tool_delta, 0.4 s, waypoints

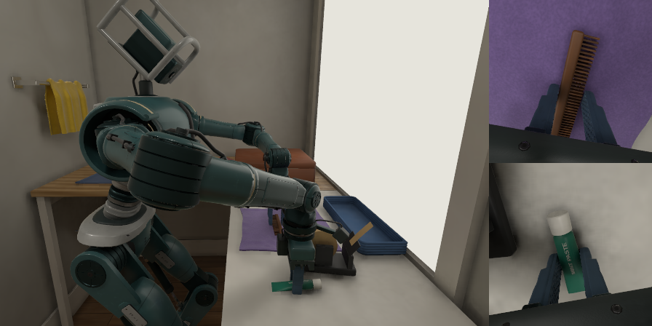R 115 402 509, 0 100 1, -4 1 -100, 24. L 105 392 792, 0 100 -1, -100 0 -1, 29. Base. Camera 415, 0 24 97, 100 0 0

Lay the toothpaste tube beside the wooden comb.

R500500500500500500496 L500499499500500501513 B500500500
